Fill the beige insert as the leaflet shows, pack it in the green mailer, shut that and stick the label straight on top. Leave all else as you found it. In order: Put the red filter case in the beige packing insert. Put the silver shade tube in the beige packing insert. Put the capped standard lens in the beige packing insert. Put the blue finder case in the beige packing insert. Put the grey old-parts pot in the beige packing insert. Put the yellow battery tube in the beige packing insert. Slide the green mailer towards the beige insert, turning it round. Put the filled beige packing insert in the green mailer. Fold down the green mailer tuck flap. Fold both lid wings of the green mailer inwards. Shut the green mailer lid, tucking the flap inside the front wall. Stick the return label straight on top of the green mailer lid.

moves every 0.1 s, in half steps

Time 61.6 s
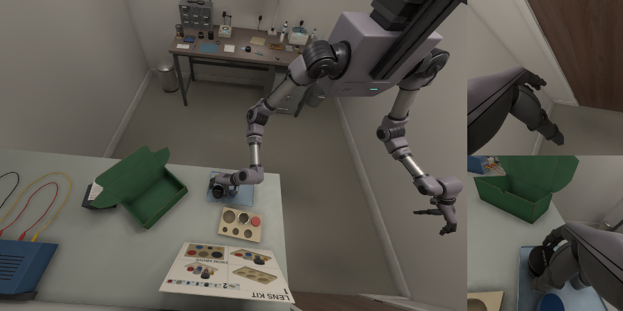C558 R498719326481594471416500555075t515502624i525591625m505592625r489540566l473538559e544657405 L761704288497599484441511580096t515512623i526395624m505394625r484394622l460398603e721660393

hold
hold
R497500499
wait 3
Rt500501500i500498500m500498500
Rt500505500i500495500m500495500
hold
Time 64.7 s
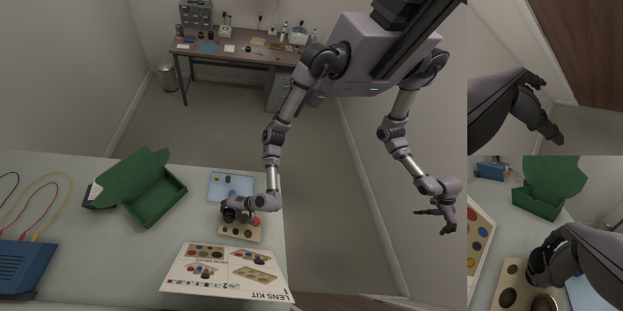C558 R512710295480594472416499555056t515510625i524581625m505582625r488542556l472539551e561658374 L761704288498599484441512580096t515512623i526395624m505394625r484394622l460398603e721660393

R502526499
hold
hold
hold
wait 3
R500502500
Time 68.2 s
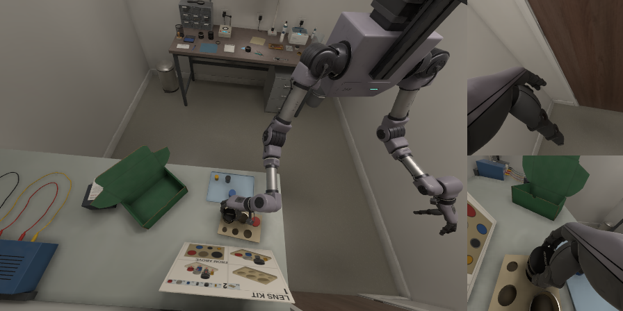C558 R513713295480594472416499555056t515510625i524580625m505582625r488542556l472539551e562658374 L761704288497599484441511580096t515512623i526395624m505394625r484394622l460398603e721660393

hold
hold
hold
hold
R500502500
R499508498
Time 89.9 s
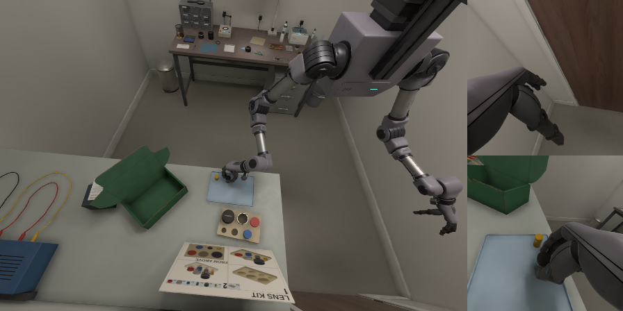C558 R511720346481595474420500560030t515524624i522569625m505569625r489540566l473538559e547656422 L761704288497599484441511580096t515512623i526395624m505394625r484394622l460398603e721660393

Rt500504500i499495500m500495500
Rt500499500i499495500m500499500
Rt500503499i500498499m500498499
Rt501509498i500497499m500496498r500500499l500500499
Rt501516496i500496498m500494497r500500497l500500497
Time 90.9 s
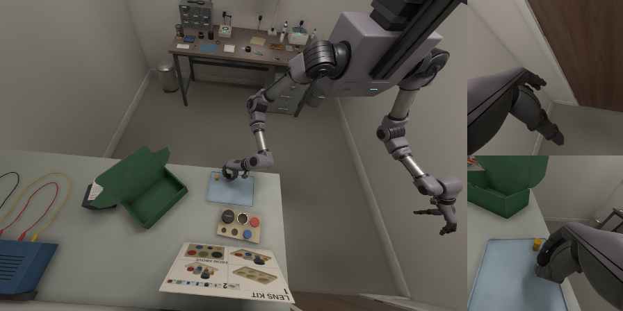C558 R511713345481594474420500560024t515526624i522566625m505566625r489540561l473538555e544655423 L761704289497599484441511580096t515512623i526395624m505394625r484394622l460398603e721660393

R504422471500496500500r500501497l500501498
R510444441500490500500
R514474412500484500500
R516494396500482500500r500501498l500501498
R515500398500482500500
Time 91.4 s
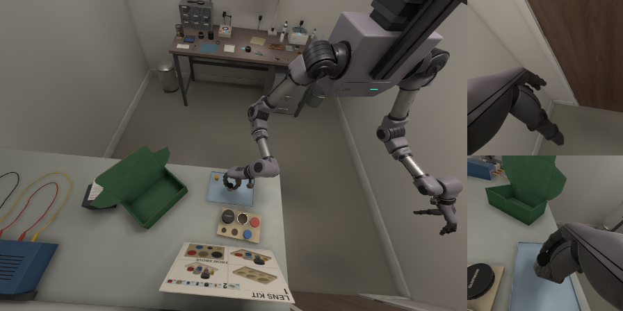C558 R513703326484595472413500550024t515526624i522566625m505566625r488541557l472539552e545657410 L761704288498599484441512580096t515512623i526395624m505394625r484394622l460398603e721660393

R515500398500480500500
R516500396500480500500r500501499l500501499
R516500396498480501500
R514500396498482501500
R515500398498482501500
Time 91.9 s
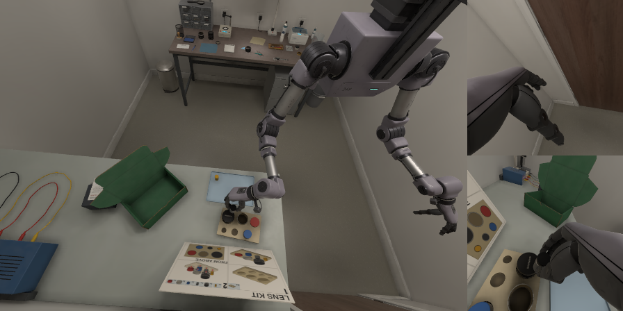C558 R517703298489595469406500534024t515526624i522566625m505566625r488543556l472540551e557661388 L761704289498599484440512580096t515512623i526395624m505394625r484394622l460398603e721660393

R514500401498482501500
R514506407500482500500
R510514419500484500500
R508528448498490501500
R505540473498496501500
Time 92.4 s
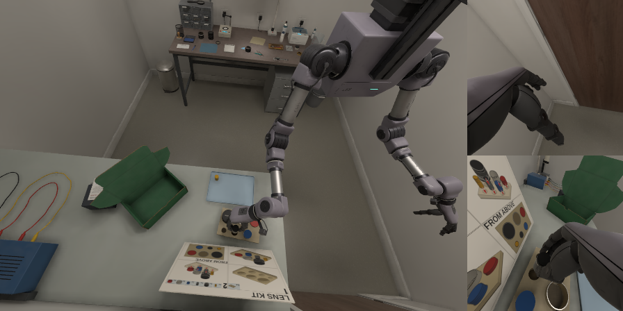C558 R520707278493595468402500522024t515526624i522566625m505566625r488543556l472540551e564657369 L761704288498599484441512580096t515512623i526395624m505394625r484394622l460398603e721660393

R503548490
R501542497
R499528503
hold
hold
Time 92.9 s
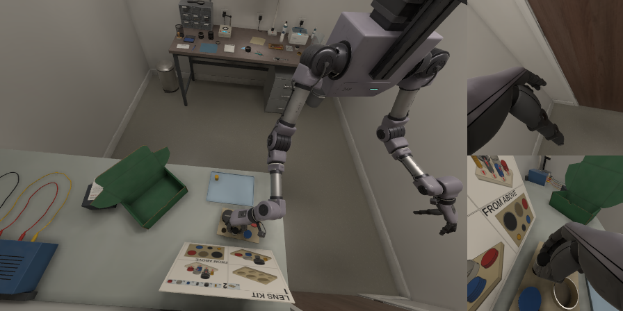C558 R520714277493594468402500522024t515526624i522566625m505566625r488543556l472540551e566656366 L761704288497599484441511580096t515512623i526395624m505394625r484394622l460398603e721660393

hold
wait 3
R500502500
R498508501
R498512501
R500512500
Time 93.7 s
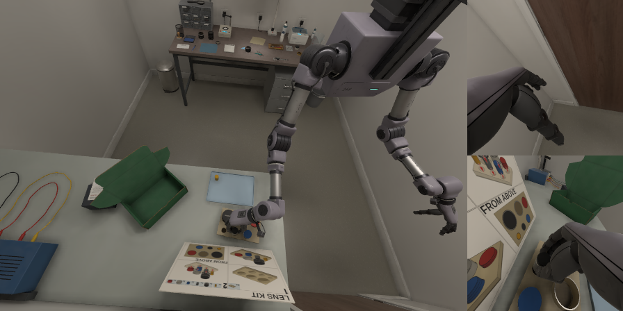C558 R520716277493594468402500522024t515526624i522566625m505566625r488543556l472540551e567656366 L761704288497599484441511580096t515512623i526395624m505394625r484394622l460398603e721660393

R500512500
R500510500
R500512500
R500512500
R500512500
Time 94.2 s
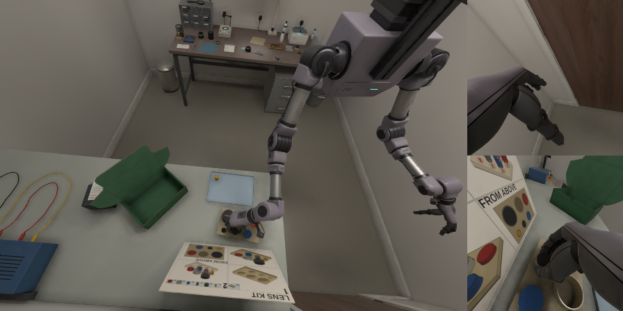C558 R520719277493594468402500522024t515526624i522566625m505566625r488543556l472540551e567656365 L761704288497599484441511580096t515512623i526395624m505394625r484394622l460398603e721660393

R500512500
R500508500
R500504500
hold
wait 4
R501500502t501512497i500494499m500494498
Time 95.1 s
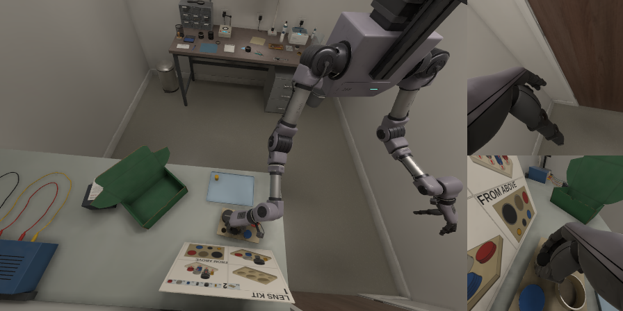C558 R520720277493594468402500522024t515526624i522566625m505566625r488543556l472540551e568655364 L761704288497599484441511580096t515512623i526395624m505394625r484394622l460398603e721660393

Rt501505499i500498499m500497499
Rt500499500i500500499m500501500
R500500500i500501500
Rt500499500m500501500
Ri500501500m500501500
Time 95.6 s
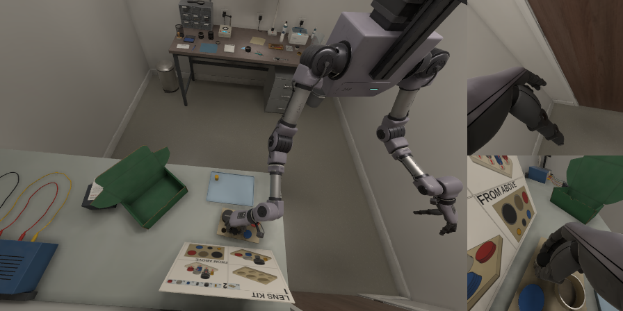C558 R520720277493594468402500522028t515524624i522567625m505567625r488543556l472540551e567655364 L761704288497599484441511580096t515512623i526395624m505394625r484394622l460398603e721660393

Rt500498500i500502500m500502500
R500496500t500496500i500504500m500504500
R500476500i500503500m500503500
R498454505t500499500i500502500m500503500r500498504l500498504
R491444527500506500500i500501500r500497506l500499504
R484446553500512500500r500497507l500499504
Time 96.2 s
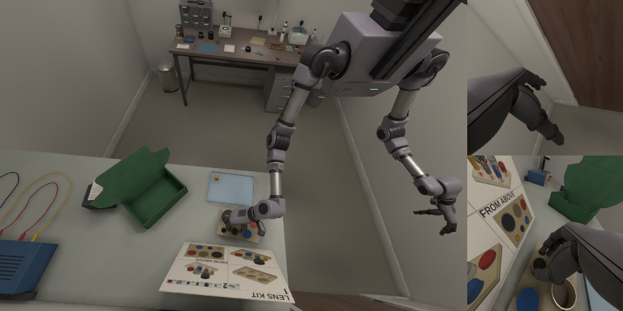C558 R519712279493594468403500523035t515521624i523571625m505572625r488541559l473539554e565657369 L761704288497599484441511580096t515512623i526395624m505394625r484394622l460398603e721660393

R476468577500518500500r500499506l500499505
R472492592500522500500
R469504599500524500500r500501503
R469506599500524500500l500500502
R469504599501524502500
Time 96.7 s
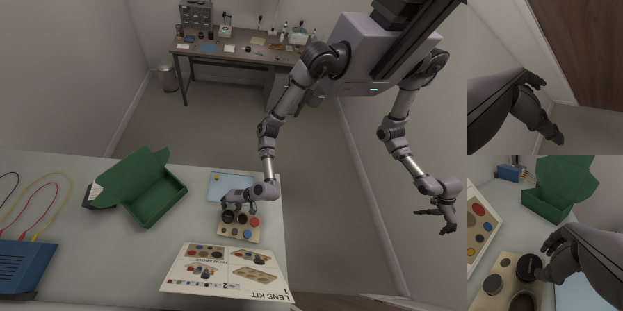C558 R512708303487594469409501541035t515522624i523571625m505572625r489540566l473538559e555660388 L761704288497599484441511580096t515512623i526395624m505394625r484394622l460398603e721660393

R470504597501522502500
R469504599500522500500
R469506599502522499500
R470506597502520499500
R470508597500520500500
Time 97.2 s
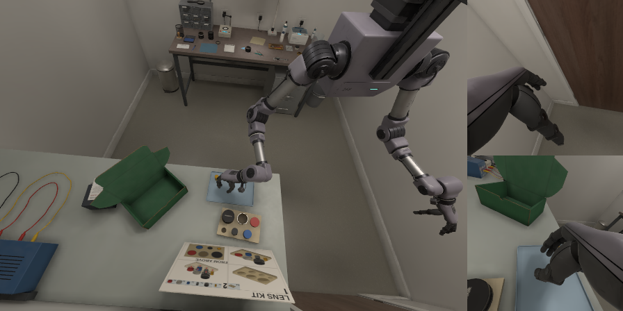C558 R505710330480594473419500559035t515522624i523571625m505572625r489540566l473538560e543656409 L761704288497599484441511580096t515512623i526395624m505394625r484394622l460398603e721660393

R469510595500516500500
R471510588500514500500
R477508570502510499500
R485506551502506499500
R492504529
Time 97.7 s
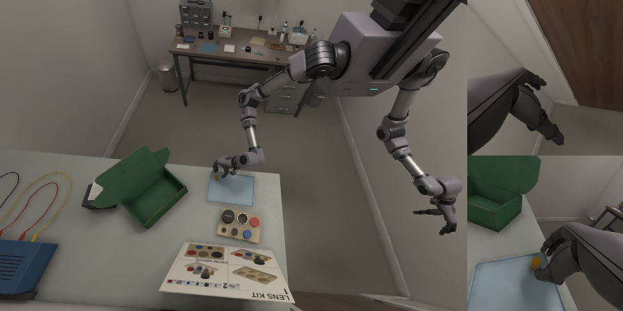C558 R498712350477594475426500567035t515522624i523571625m505572625r489540566l473538560e531646424 L761704288497599484441511580096t515512623i526395624m505394625r484394622l460398603e721660393

R497502510500502500500
R500500500
hold
hold
hold
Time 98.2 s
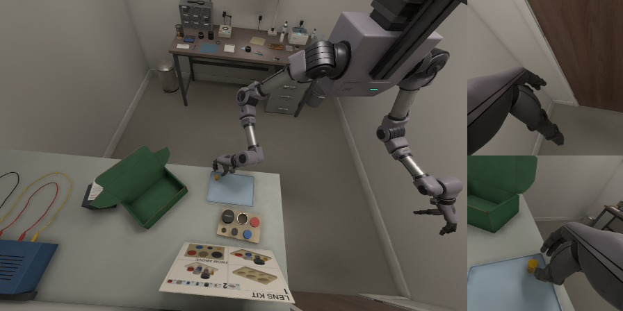C558 R498712352477594475427500568035t515522624i523571625m505572625r489540566l473538560e530645424 L761704288497599484441511580096t515512623i526395624m505394625r484394622l460398603e721660393

R495512491
R488524485
R487532482
R488534485
R495530491
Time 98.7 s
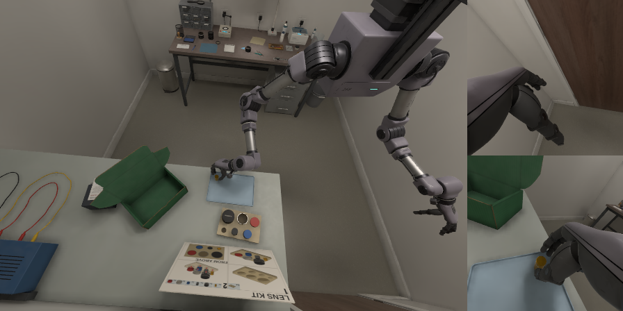C558 R495719348477594475427500568035t515522624i523571625m505572625r489540566l473538560e534649420 L761704288497599484441511580096t515512623i526395624m505394625r484394622l460398603e721660393

R499526496
R499516498
hold
hold
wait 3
Rt500504500i500497500m500496500
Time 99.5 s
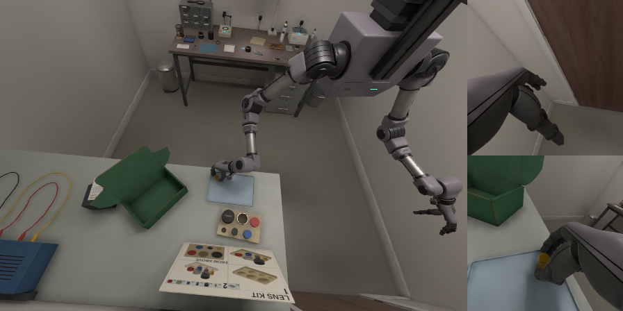C558 R495722348477594475427500568035t515522624i523571625m505572625r489540566l473538560e537651419 L761704288497599484441511580096t515512623i526395624m505394625r484394622l460398603e721660393

Rt500505500i500496500m500495500
Rt500505500i500496500m500495500
Rt500505500i500496500m500495500
Rt500504500i500496500m500495500
Rt500504500i500496500m500495500
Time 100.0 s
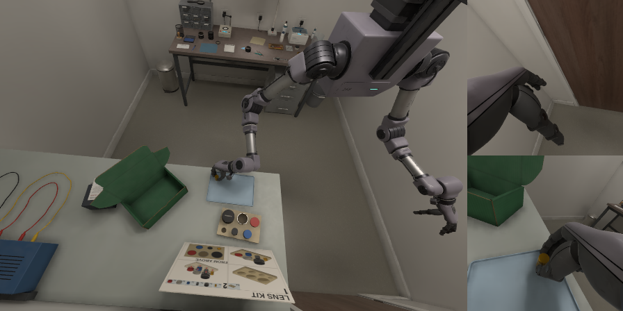C558 R495722348477594475427500568020t515529624i522565625m505564625r489540566l473538560e537651419 L761704288497599484441511580096t515512623i526395624m505394625r484394622l460398603e721660393

Rt500504500i500496500m500495500
Rt500499500i500496500m500499500
Rt500502499i500499500m500499499
Rt500508498i500498499m500497498r500500499l500500499
Rt501514496i500496498m500494497r500500497l500500497
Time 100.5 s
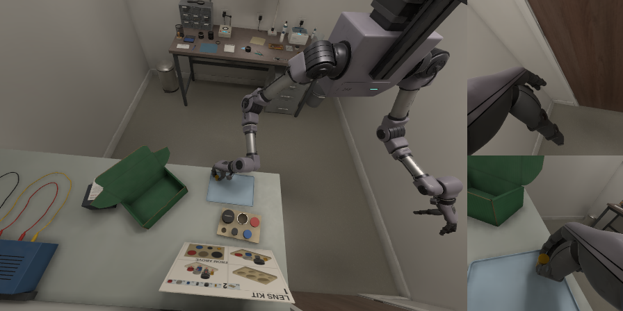C558 R495722348477594475427500568018t515530624i522563625m505562625r489540566l473538559e537651419 L761704288497599484441511580096t515512623i526395624m505394625r484394622l460398603e721660393

Rt501516495i500494498m500493497
R500486500t501514496r500500497
R500464500r500500497l500500498
R499440492500498500500l500500498
R501422480500492500500r500500497l500500498
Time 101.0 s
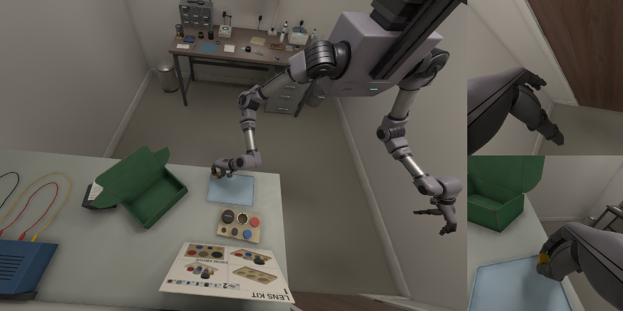C558 R495713347477594475426500567016t515531624i522563625m505562625r489540561l473538555e532647420 L761704289497599484441511580096t515512623i526395624m505394625r484394622l460398603e721660393

R506430459500484500500r500501497l500500498
R512462436502474499500
R517488419502468499500r500501497l500501498
R517498415500464500500
R514500413498464501500
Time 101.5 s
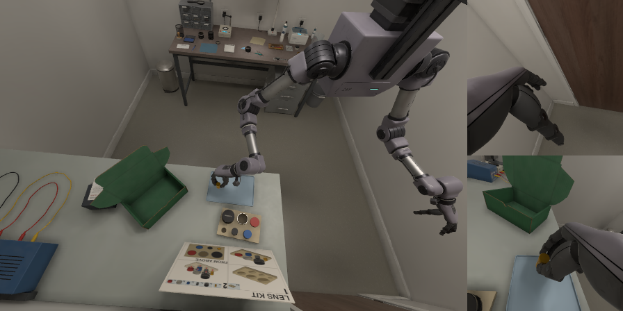C558 R498705328485594471411500545016t515531624i522563625m505562625r488542557l473539553e532648413 L761704288497599484441511580096t515512623i526395624m505394625r484394622l460398603e721660393

R514502413498464501500r500501499l500501498
R516502413498464501500
R516500413500462500500
R514500413500464500500
R514500412498464501500
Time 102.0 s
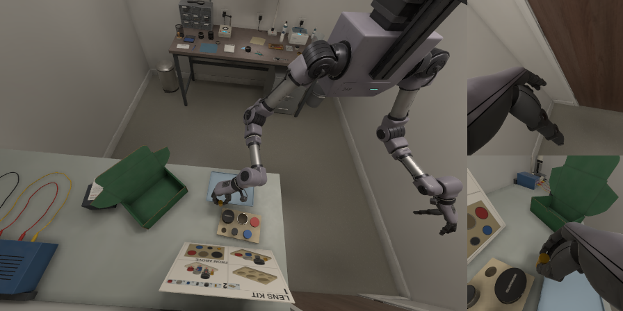C558 R502705305495594467401500514016t515531624i522563625m505562625r488542556l472540551e540654400 L761704288498599484441512580096t515512623i526395624m505394625r484394622l460398603e721660393

R516500411497464499500
R516500413500464500500
R515504415500464500500
R515510420498466501500
R511520438497474499500
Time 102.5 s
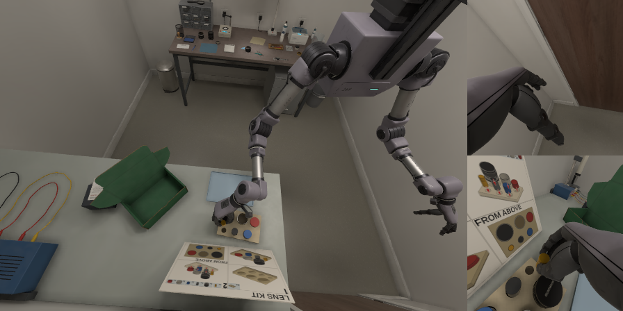C558 R506706283506594467402500482016t515531624i522563625m505562625r488542556l472540551e546655385 L761704288498599484441512580096t515512623i526395624m505394625r484394622l460398603e721660393

R507536463497484499500
R504546482500492500500
R502546495
R500534500
R499516503
